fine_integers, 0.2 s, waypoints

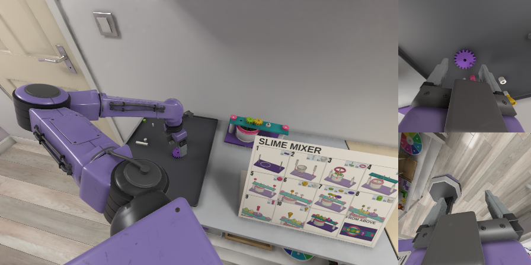R 347 -376 240, 0 0 -100, 0 -100 0, 94. L 267 526 52, 1 0 -100, -12 99 0, 75. Base. Head 58 46. Camera 92 68 647, 37 59 -72, 85 -53 0
34677,-37584,23994,-31413,-6,-14,9400,26672,52555,5210,-1864,31288,31,7531,0,0,0,10126,8076

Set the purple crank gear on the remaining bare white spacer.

34743,-37567,23975,-31417,-6,-9,9400,26597,52622,4293,-1706,31329,18,7532,0,7,-1,10106,8077
